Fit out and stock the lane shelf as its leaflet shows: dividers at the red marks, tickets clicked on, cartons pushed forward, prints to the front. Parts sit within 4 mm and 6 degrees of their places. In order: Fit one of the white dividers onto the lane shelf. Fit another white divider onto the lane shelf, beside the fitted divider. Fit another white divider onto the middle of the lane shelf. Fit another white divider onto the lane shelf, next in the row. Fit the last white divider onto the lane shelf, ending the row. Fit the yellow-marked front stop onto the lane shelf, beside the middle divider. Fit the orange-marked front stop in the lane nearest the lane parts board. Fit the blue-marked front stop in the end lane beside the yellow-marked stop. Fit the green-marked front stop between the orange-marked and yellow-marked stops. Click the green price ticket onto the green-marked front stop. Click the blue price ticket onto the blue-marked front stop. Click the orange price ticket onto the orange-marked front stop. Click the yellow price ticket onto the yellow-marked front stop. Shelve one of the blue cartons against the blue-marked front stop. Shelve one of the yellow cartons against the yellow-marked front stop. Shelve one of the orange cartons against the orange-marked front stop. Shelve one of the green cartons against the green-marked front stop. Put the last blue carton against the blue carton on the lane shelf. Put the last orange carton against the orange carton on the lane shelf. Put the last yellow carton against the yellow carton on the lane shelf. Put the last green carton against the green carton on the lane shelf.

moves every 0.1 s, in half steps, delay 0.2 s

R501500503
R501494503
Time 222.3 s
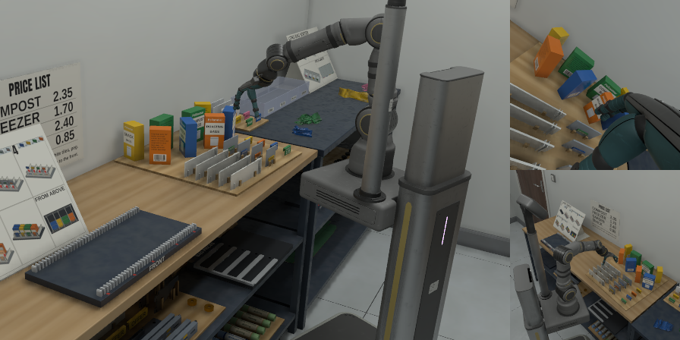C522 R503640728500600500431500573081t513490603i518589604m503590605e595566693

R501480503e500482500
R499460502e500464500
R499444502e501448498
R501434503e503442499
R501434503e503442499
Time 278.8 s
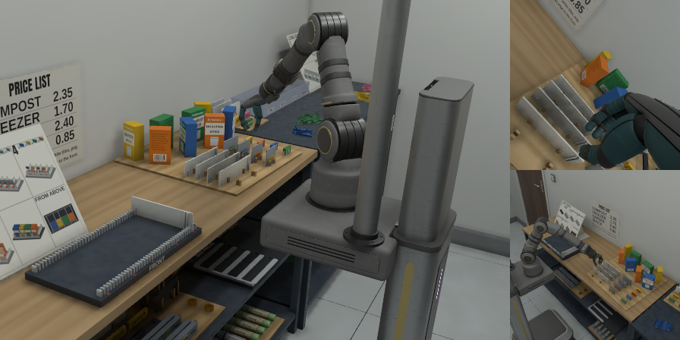C522 R505652707504600506412501547017t510525604i518555605m504554605e547561633

R465582515
R478548510
hold
hold
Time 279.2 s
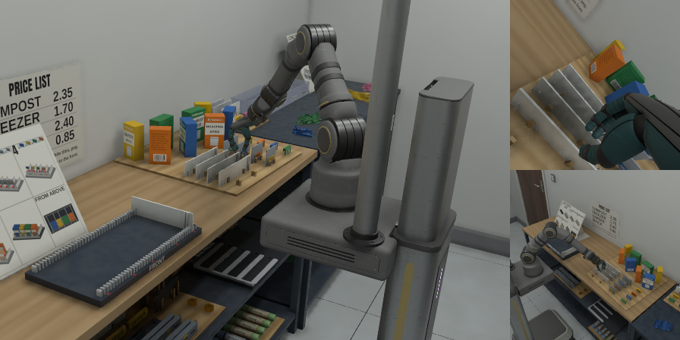C522 R499667710504600506412501547017t510525604i518555605m504554605e544569642

hold
R500502500
hold
hold
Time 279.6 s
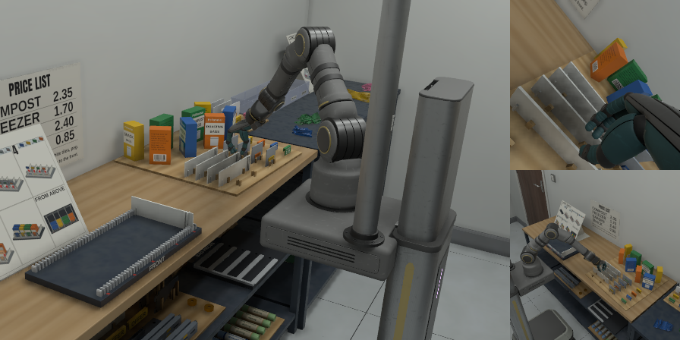C522 R498668710503600506412500547017t510525604i518555605m504554605e544570643

R500514500
R500528500502500501500
R502542501
R500548500
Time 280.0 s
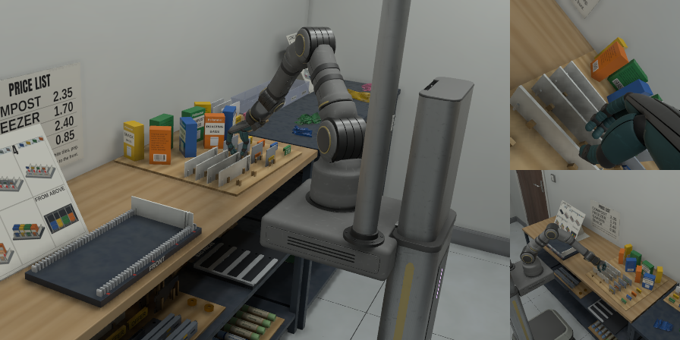C522 R498670710503600506412500547017t510525604i518555605m504554605e544571644

R500548500
R500542500
R500528500
hold
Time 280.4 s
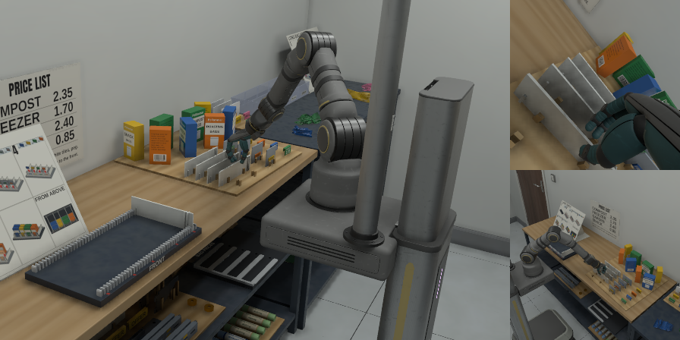C522 R498677710503600507412500547017t510525604i518555605m504554605e546574648

R500506500
hold
hold
hold
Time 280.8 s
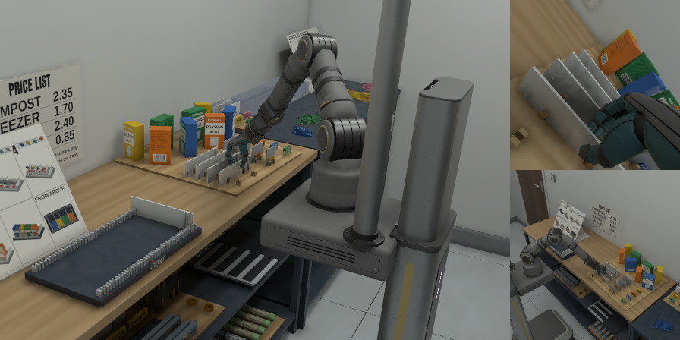C522 R499679710503600507412500547017t510525604i518555605m504554605e546576649

Rt501507500i500494500m500494500
Rt501508500i500489499m500490499
Rt501507500
Ri499494499
Rt500503500i499497499m500497499
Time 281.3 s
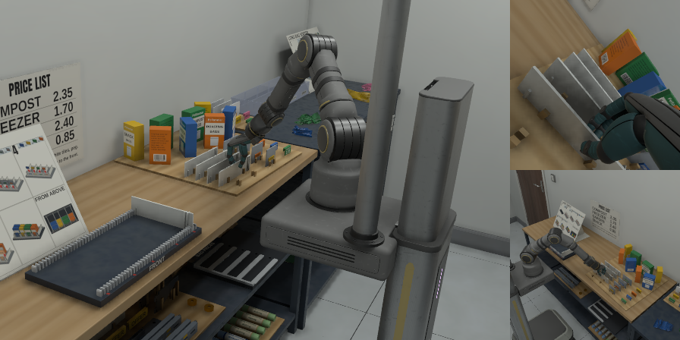C522 R499679710503600507412500547002t510531604i518546605m504546604e546576649

Rt501504499i499496498m500496498
Rt501506499i499494498m500495498
Rt502508498i500493498m500494498
Rt502509497i500493497m500493497
Rt503510497i500492497
Rt503511496m500493496
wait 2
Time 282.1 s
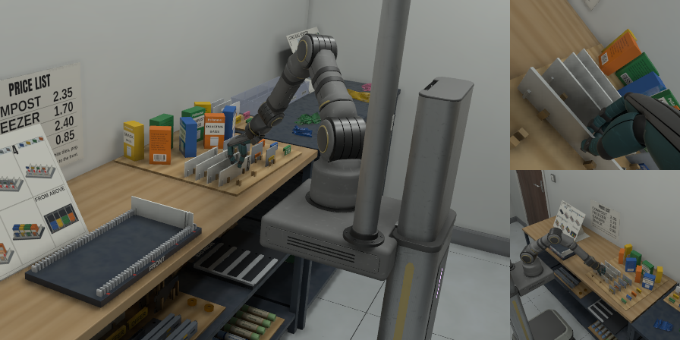C522 R498679710503600507412499547000t511532605i518544605m503544604e546576649

R501488498
R501476498
R500460500
R502450501
R500450500
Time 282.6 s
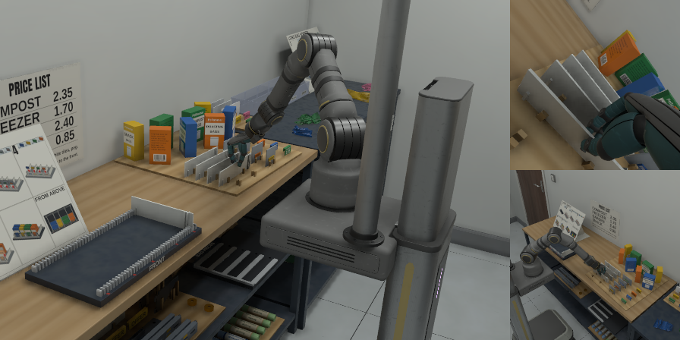C522 R498676710503600507412500547000t511531605i518543605m502543604e546574648

R500458500
R498472499
hold
hold
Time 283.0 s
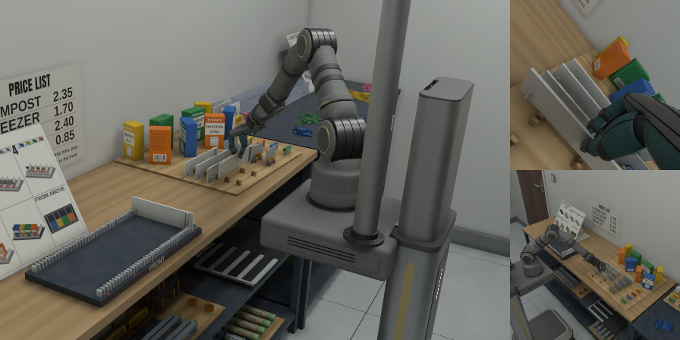C522 R499670710503600507412499547000t511531605i518543605m502542603e545571644

hold
hold
R489488491496500500500
R476476479490500502500
R456456461483502504500
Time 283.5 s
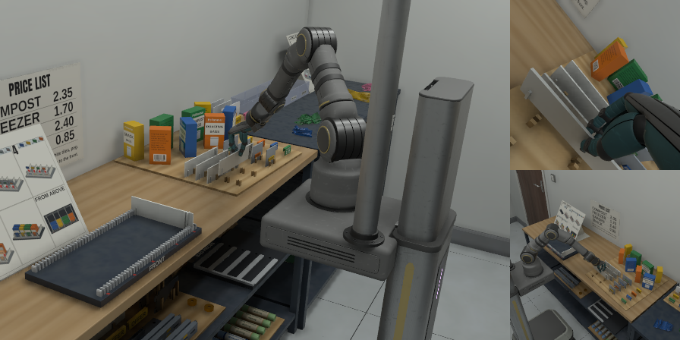C522 R498669710503600507412500547000t511531605i518543605m502542603e545570643

R437440445476502505500
R420424429467504505500
R409416417461504505500
R404418404458506502500
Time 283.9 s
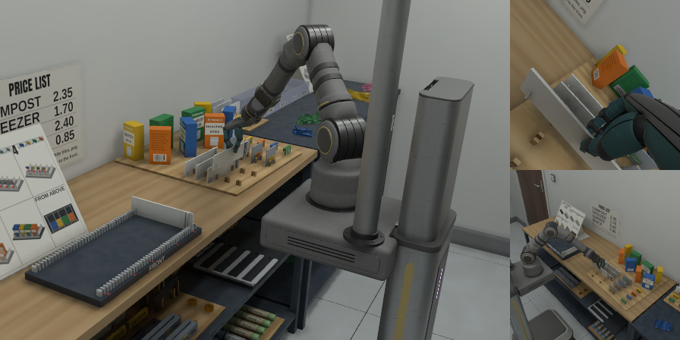C522 R491662704501600498412502548000t511531605i518543605m502542603e541567638

R404424394455508498500
R407436382451510492500
R410444374451514488500
R415454368450516479500
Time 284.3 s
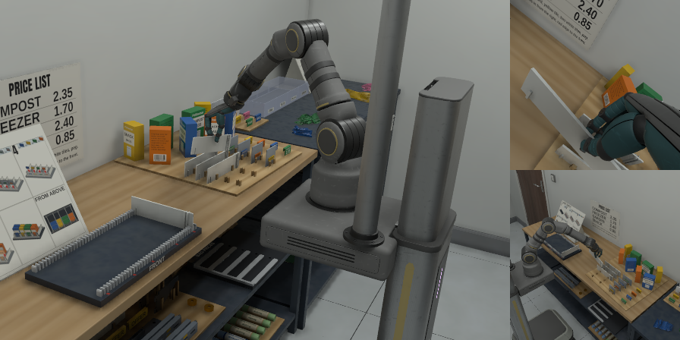C522 R476650689499597476414511549000t511531605i518543605m502542603e536564630

R421462359453518473500
R430468354456522466500
R437472349459528458500
R444478346467534449500
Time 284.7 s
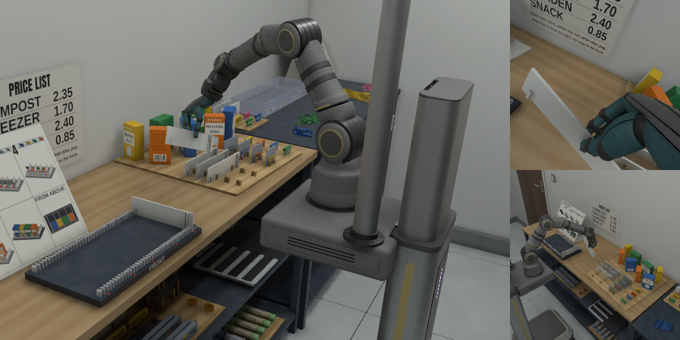C522 R463642667506587451420533550000t511531605i518543605m502542603e531564624

R454484343475538441500
R463492347488544436500
R472500353502548435500
R480508365515552439500e458518421
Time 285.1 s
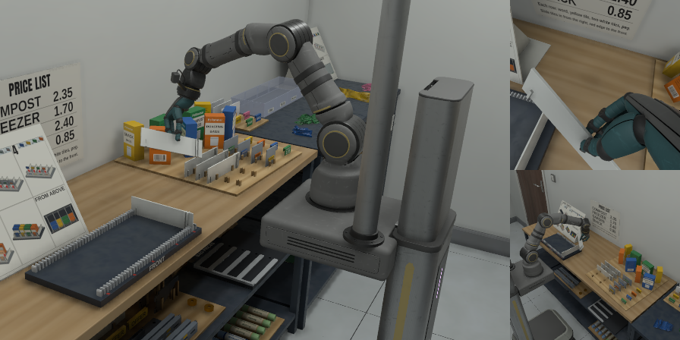C522 R455639643517574435442561554000t511531605i518543605m502542603e524565616

R486514376528556445500
R488522390539558454500
R491528400549558462500
R490538413558556472500
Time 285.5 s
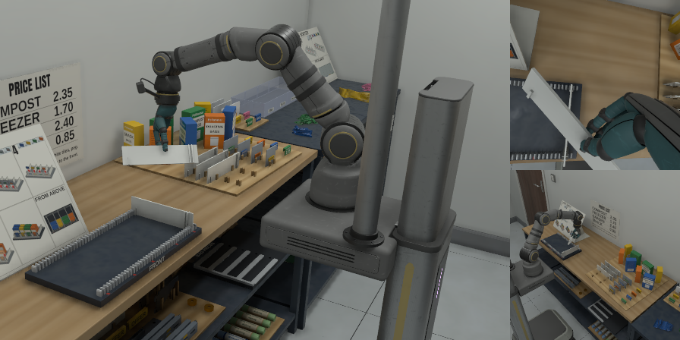C522 R452640621523572434481569570000t512531605i518543605m502542603e518568603

R490546422562554483500
R488564432565552495500
R487582438567550505500
R486592446562544512500
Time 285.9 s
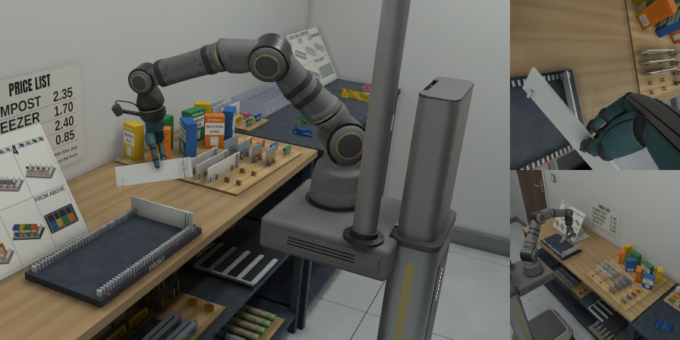C522 R450647608518586452514546588000t512531605i518543605m502542603e514573590

R486592452556538516500
R489578465543530516500
R493558475531522513500
R497536486520512509500
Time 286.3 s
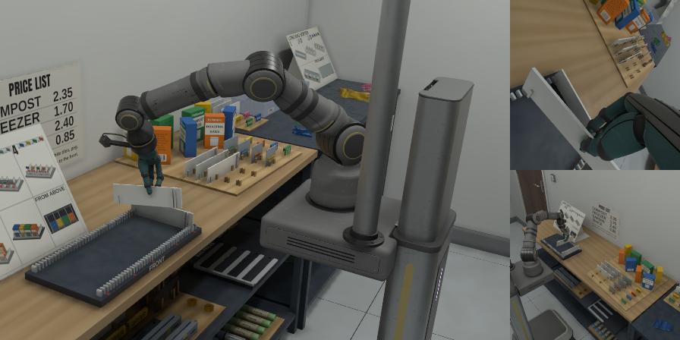C522 R447661600505598480534517592000t512531605i518543605m502542603e511582578

hold
hold
hold
hold
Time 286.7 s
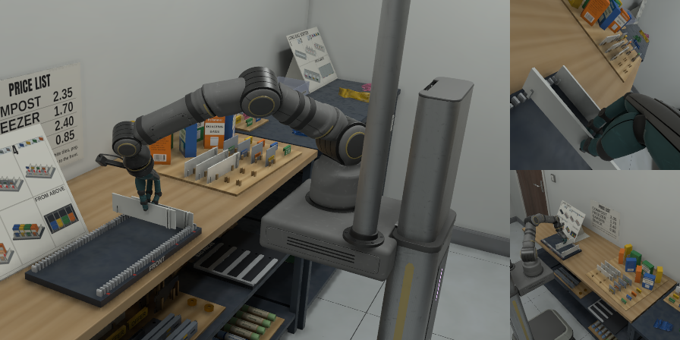C522 R446667598500600491540508591000t512531605i518543605m502542603e510586574

R499498502
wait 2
R503508503500498511500
R503516503499496517500
R503520503499494517500
